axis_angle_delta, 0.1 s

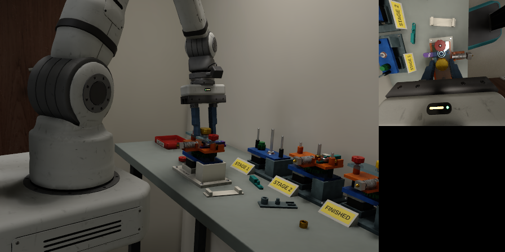R 470 104 126, -5 -21 -98, -98 22 0, 36. Base. Camera -233 -660 349, 63 75 -20, 77 -64 5

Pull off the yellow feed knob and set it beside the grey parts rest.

position: -0.1 -0.2 0.5; rotation: 0.98 -0.20 0.00 5.1
